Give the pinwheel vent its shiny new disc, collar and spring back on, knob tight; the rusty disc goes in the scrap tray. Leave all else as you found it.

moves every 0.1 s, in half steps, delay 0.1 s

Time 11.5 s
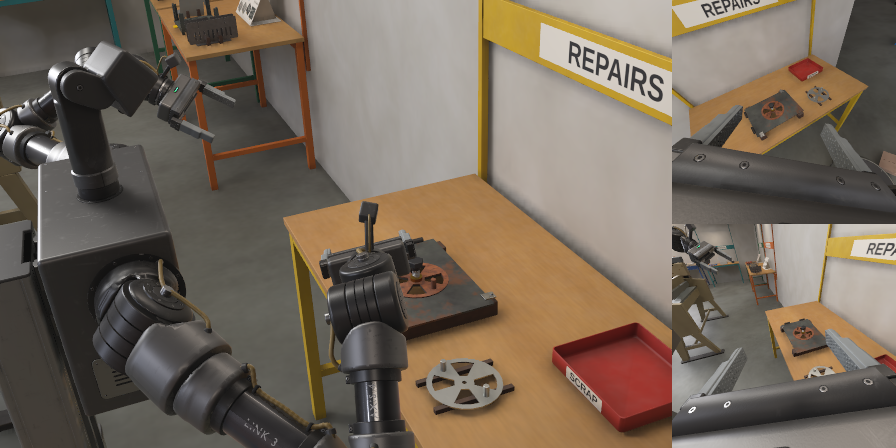C529 R496656509497527596598484507110e496678396 L423647639586549487469530410110e309645632

R500454500e500454500 L499454498e499452498
R499454498e500454500 L499454498e500454500
R499456498e499456498 L500456500e500456500
R500456500e500456500 L500454500e500456500
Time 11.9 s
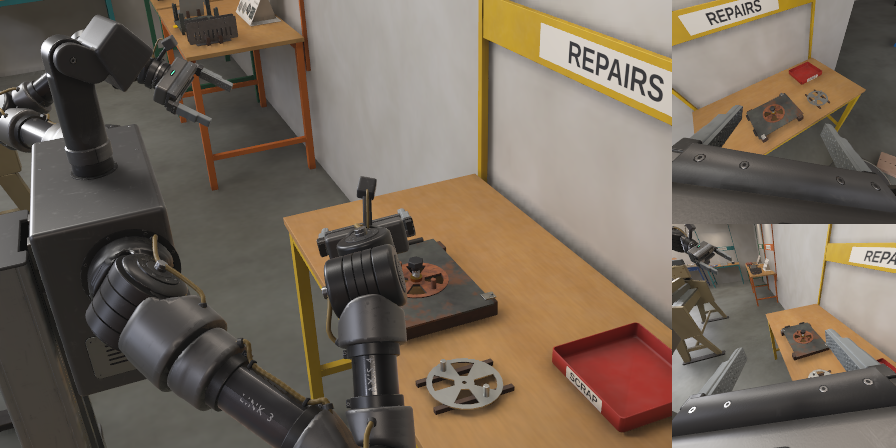C529 R496646509497527596598484507110e496668396 L423638639586549487469530410110e309635632

R500458500e499458498 L500458500e500456500
R500464500e496462498 L500464500e498458497
R500474500e493472498 L500474500e498468497
R500484500 L500484500e499480498
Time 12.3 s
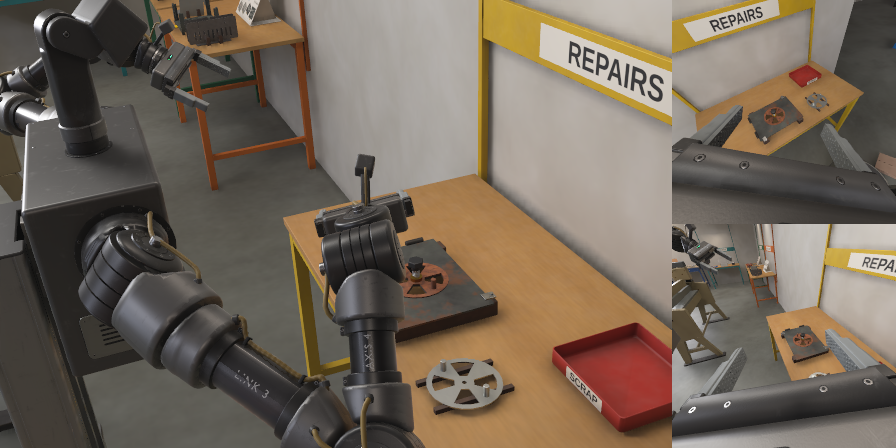C529 R496639509497527596598484508110e496661396 L423631639586549487469530410110e309627632

L500492500
hold
hold
hold
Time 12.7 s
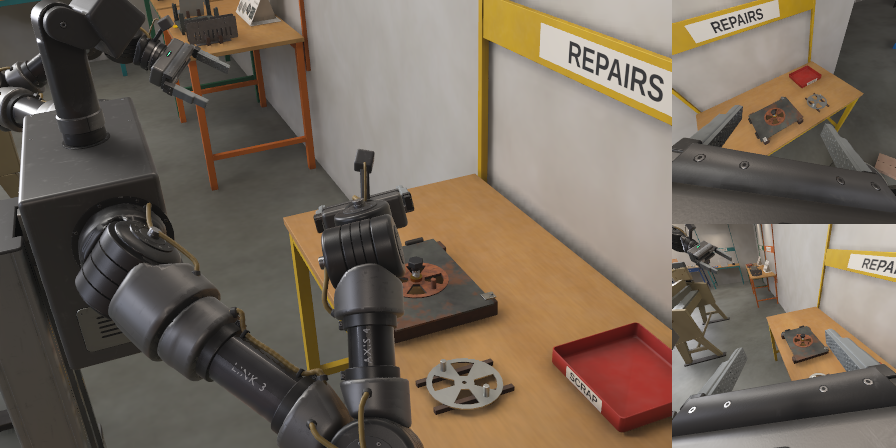C529 R496639509497527596598484507110e495660396 L423630639586549487469530410110e309626632

hold
hold
B502500503
B507500512
B515500526
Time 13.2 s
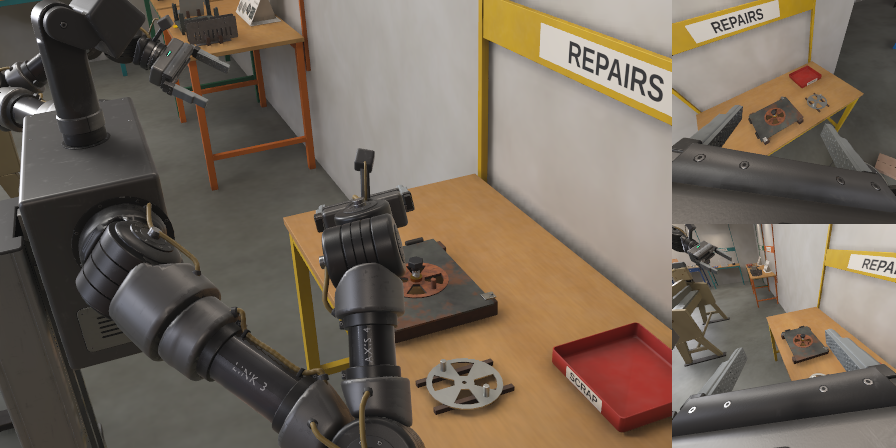C529 R496638510496527596598484508110e498660397 L422630640587548488470531410110e308626632

R505500504 B523501540
L505502506 B530501551
L504502505 B537502561
B542502568
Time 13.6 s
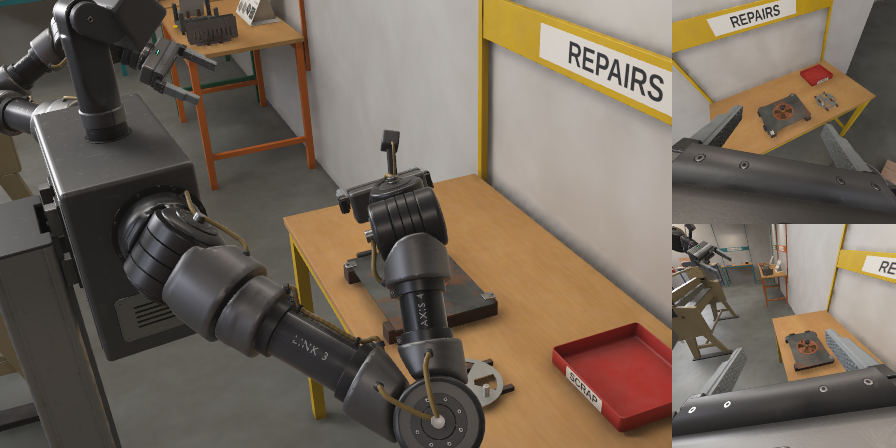C529 R505638529483527595596484522110e521660418 L414630648587549499482530406110e302626624

R501500504 L498500501 B545503576
B547503579
B548504582
B548504581
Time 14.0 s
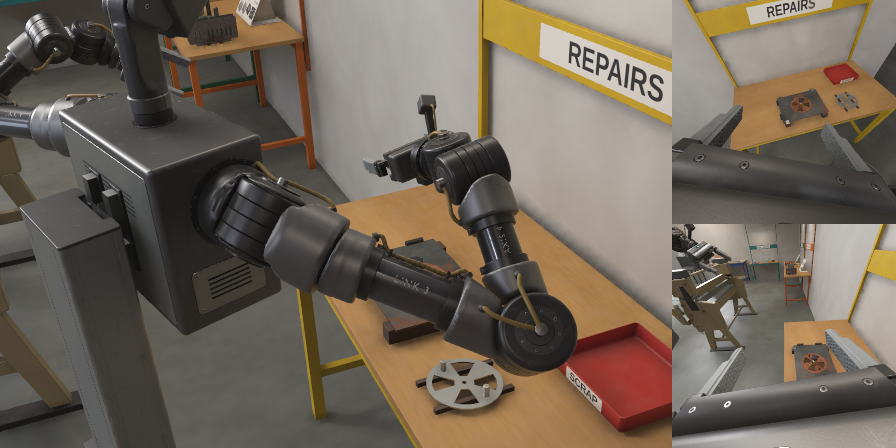C529 R514638564462527589589484543110e554660459 L398630659585549519504531405110e294626610

B547504578
B544503571
B540503564
B534502557
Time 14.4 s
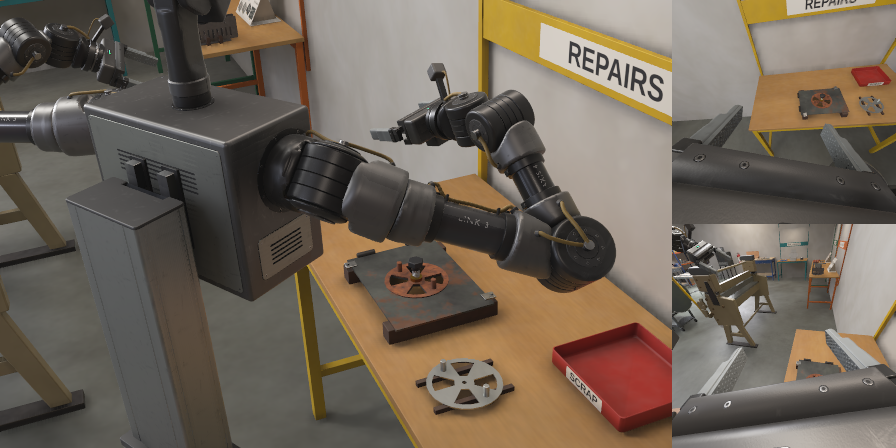C529 R514639598445527579578484561110e576660504 L382630666579549537524530408110e290626596

L498498497 B528502547
R498498494 B521501535
L499498496 B514501522
B506501509
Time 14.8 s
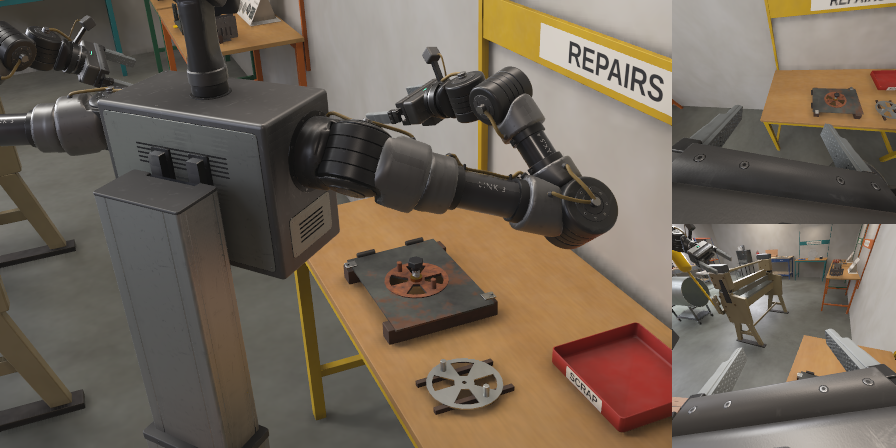C529 R512639615436528572571484569110e584660528 L372630669575549545534530411110e289626589

R500498493 L502498496
hold
hold
hold
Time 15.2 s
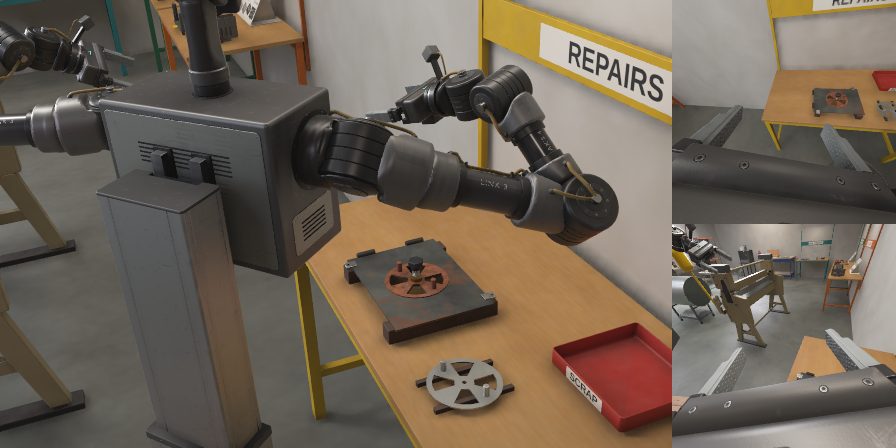C529 R512638614436527572571484569110e584660528 L372630668575549545534531411110e289626590

hold
hold
L502500499
hold
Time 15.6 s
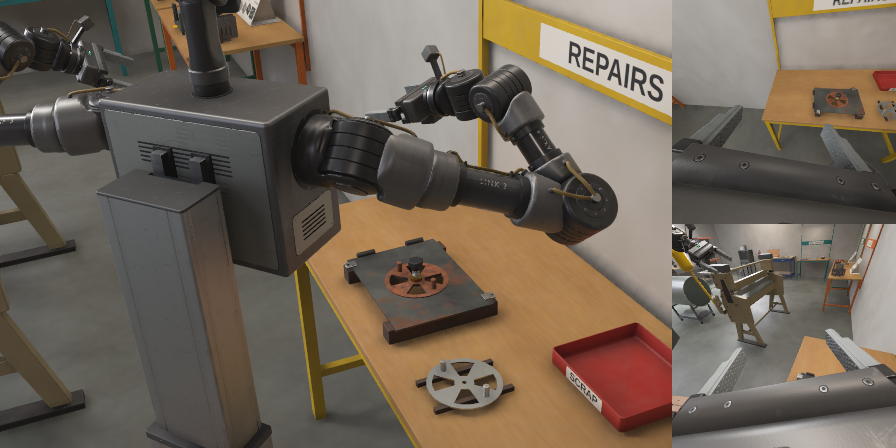C529 R512638615436527572571484569110e584660528 L372630669575549545534530411110e289626589

hold
hold
R501510504488506511460
R503522510472512523460
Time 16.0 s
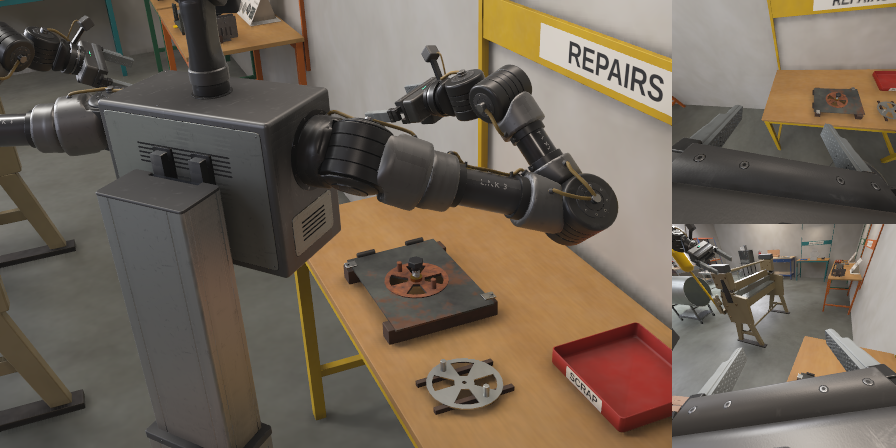C529 R512639615436528572572487568110e584660528 L372630668575549545534530411110e289626589

R503542518452520539460
R506560525436528551460
R508580534428536557470
R510590537425540554500
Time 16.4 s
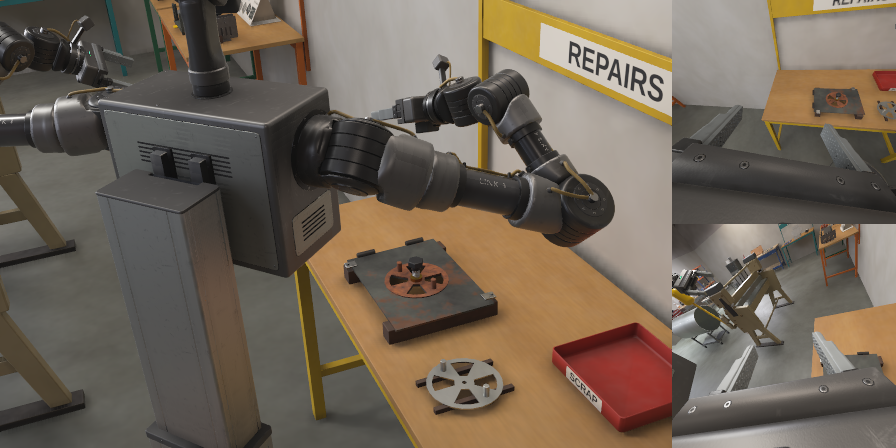C529 R513648619438534571579529554071e583661530 L372630668575549545534530411110e289626589

R510598540424544552500
R510596540426548551500
R512598539426552548500
R510598537426556545500e490502543
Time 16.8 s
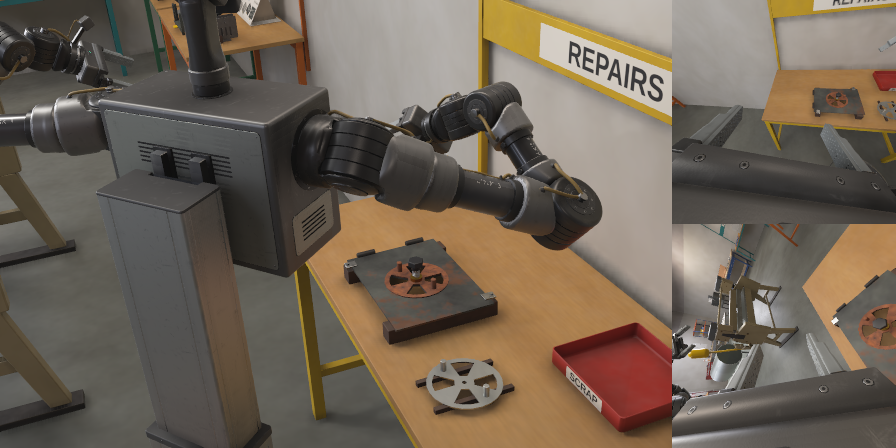C529 R515670628445551566565576495062e580667539 L372630668575549545534530411110e289626589

R510598537427560542500e494490545
R512598536427564540500e496480548
R512598533428570537500e496474555
R512600533428574534500e492470563
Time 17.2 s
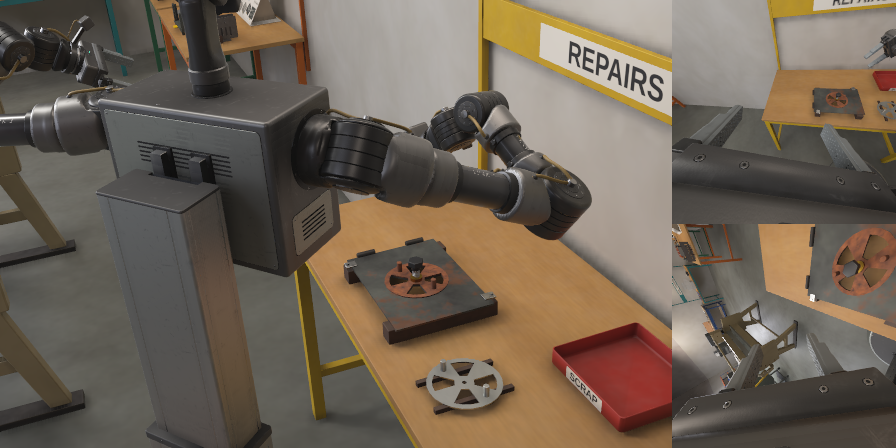C529 R517690635456569558526571435062e578664548 L372630668575549545534530411110e289626589

R512600533430580530500e485470574
R514598532431584524500e478466581
R513598530434588519500e472462589
R512596529438590514500e464456595
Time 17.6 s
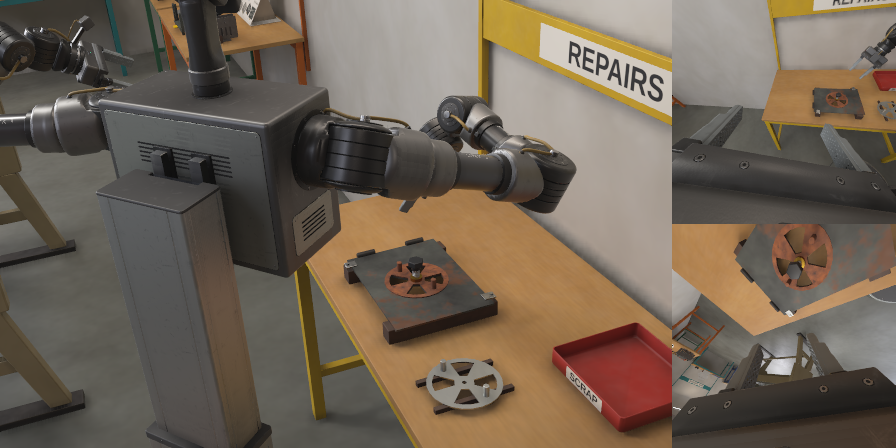C529 R520710642470586541469532411062e574657564 L372630668575549545534530411110e289626589

R512598526440594507500e450462600
R515598526442598503500e435468604
R514594525449600498500e421478602
R512590523455602494500e409488598
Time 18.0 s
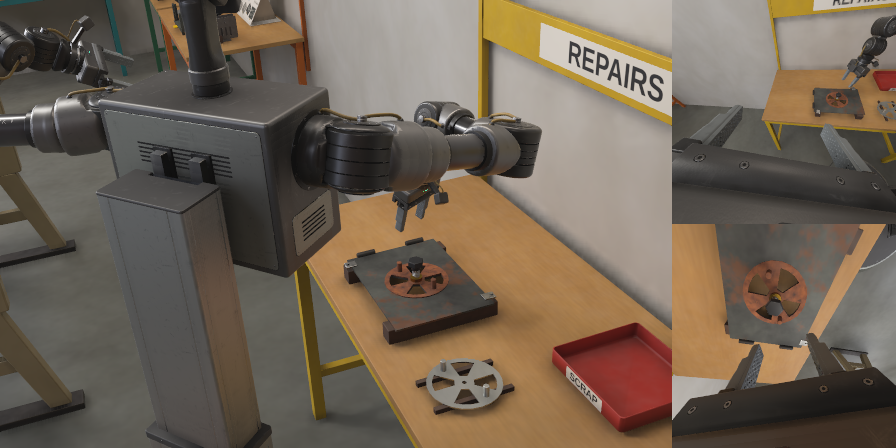C529 R522730647487597519417500444062e562651584 L372630668575549545534530411110e289626589

R509578518464600492500e414508572
R506568511474596495500e424528549
R505560504484580495500
R504554499489558496500
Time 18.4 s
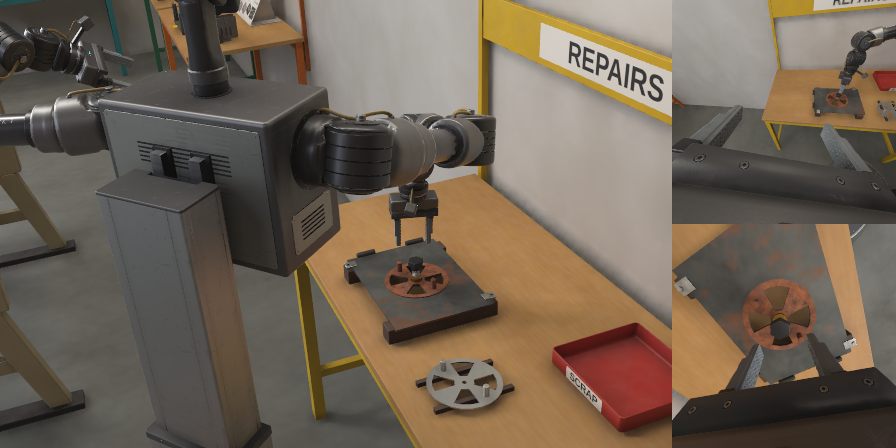C529 R524744650498600503400498506062e547655596 L372630669575549545534530411110e289626589

R503542500495530496500
R501528502498510497500
R500516500499502498500
hold
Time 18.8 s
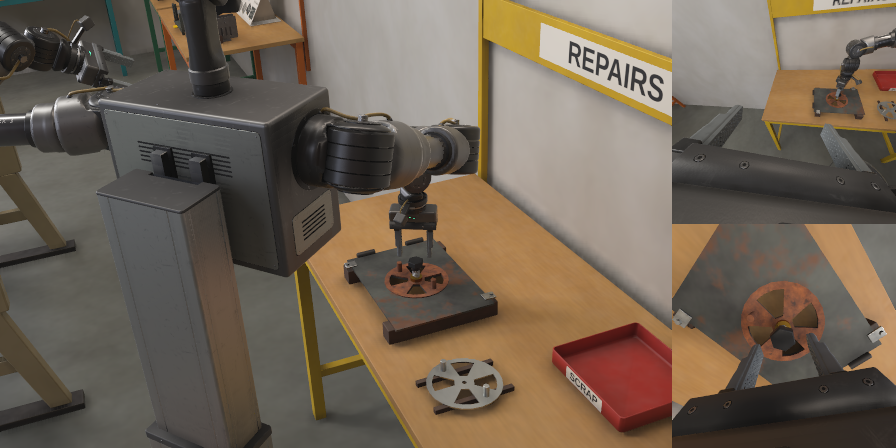C529 R524751650500600500402500520062e541659598 L372630669575549545534530411110e289626589

hold
hold
hold
R502508499500500500488
R502518499
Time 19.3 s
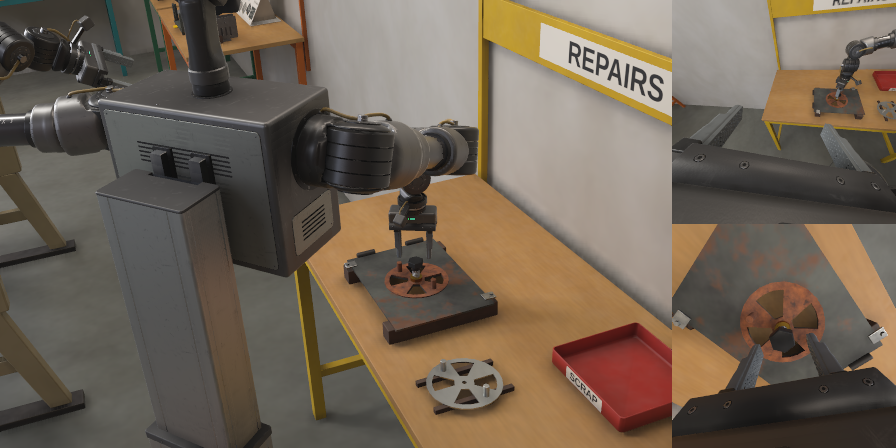C529 R524751650500600500402500520062e541659597 L372630668575549545534530411110e289626589

R502530499
R503532500
R503530498
R502520499
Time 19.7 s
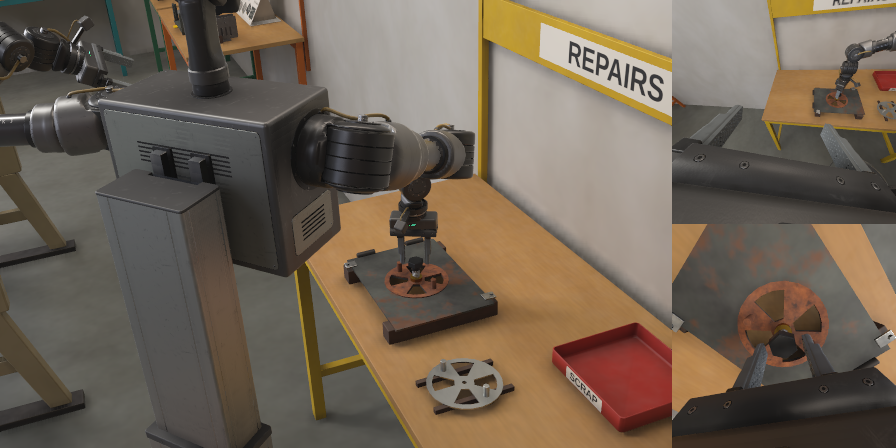C529 R525757650500600500402500520050e539662597 L372630668575549545534530411110e289626589

R500510500
R500504500
hold
R500500500500498500460
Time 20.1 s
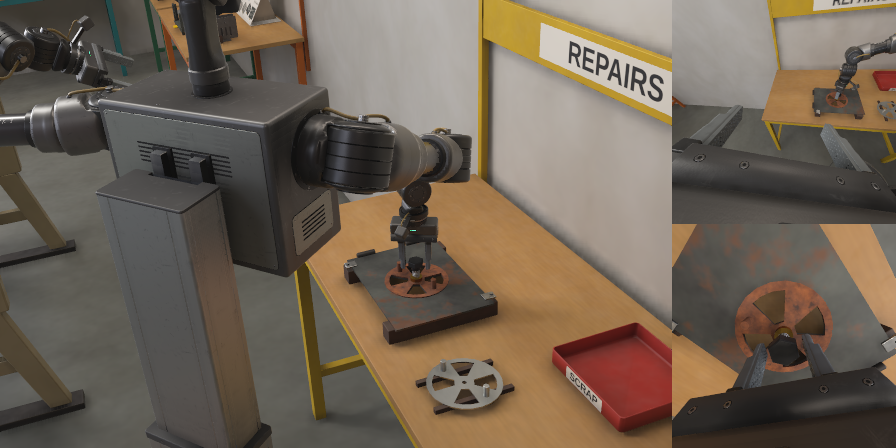C529 R525759650500600500402500520050e538663597 L372630668575549545534530411110e289626589

R500500500500500500460
R500500500500500500460
R502500499500500500460
hold
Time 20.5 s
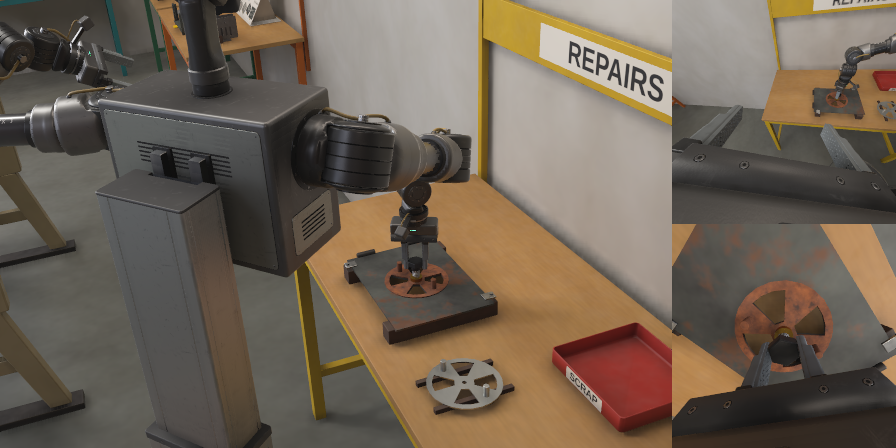C529 R525759650500600500402500519033e538663597 L372630668575549545534530411110e289626589

hold
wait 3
R500500500500452500500
R500500500500404500500
R500500500500378500500
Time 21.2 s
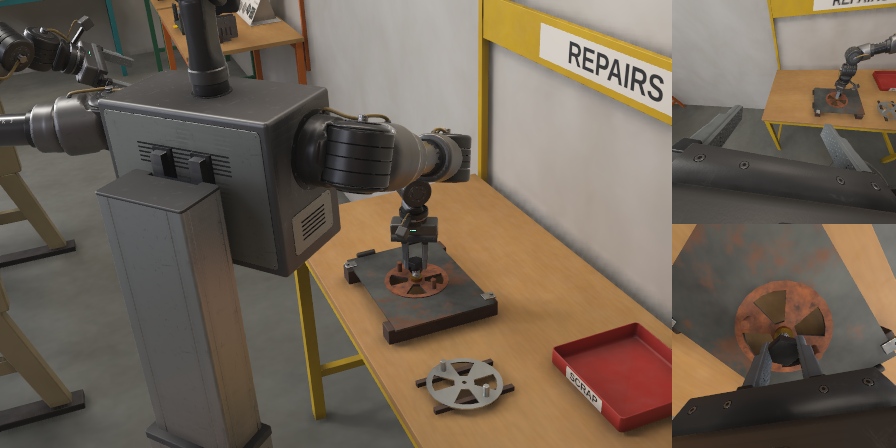C529 R525759650500600500400500499033e538662598 L372630668575549545534530411110e289626589

R500500500500376500500e501470512
R502500499500376500500
R502500499500376500500
R502500499500376500500
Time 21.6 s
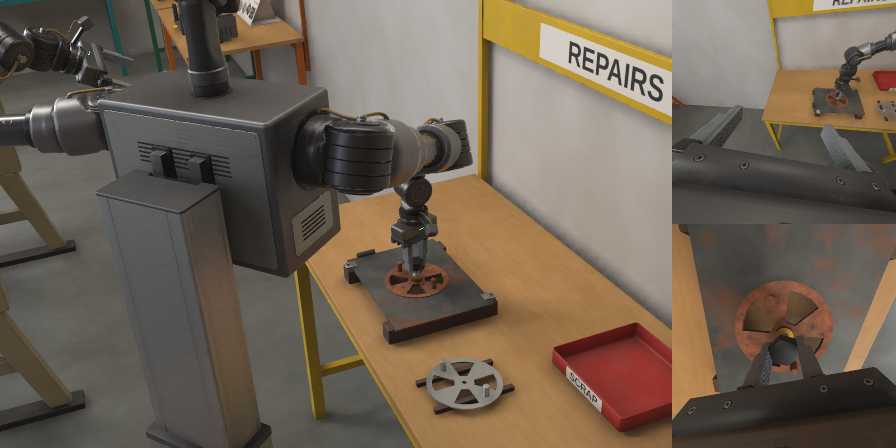C529 R525759650500600500435500424033e538656601 L372630668575549545534530411110e289626589

R502500499500376500500e495468514
R500500500500376500500
R502500499500376500500
R502500499500378500500e498488504
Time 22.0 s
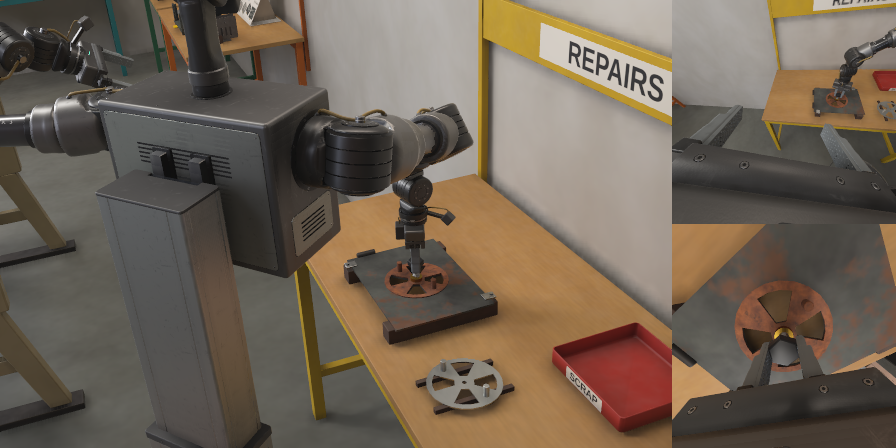C529 R525759650500600500516500401033e537650603 L372630668575549545534530411110e289626589

R502500499500376500500e502500499
R500500500500376500500e502504496
R500500500500376500500e499500498
R500500500500376500500e500500497
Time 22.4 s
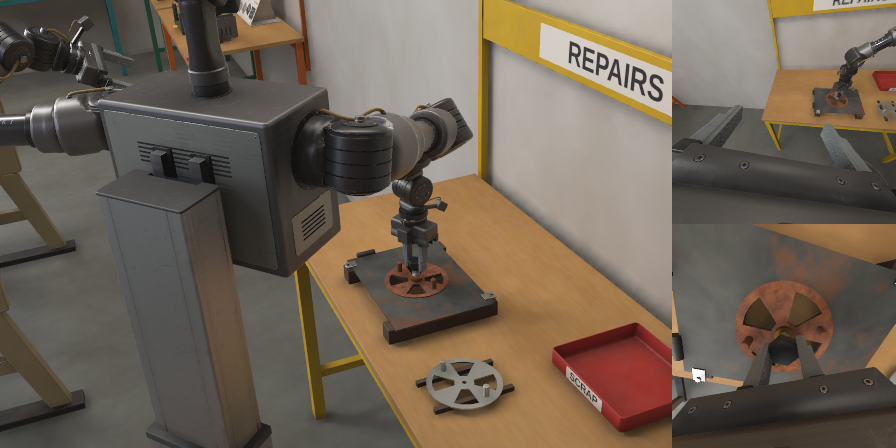C529 R525759650500600500585500447033e537650603 L372630668575549545534530411110e289626589

R500500500500374500500e500500500
R500500500500374500500e500498500
R500500500500376500500e500500500
R500500500500376500500e500500500
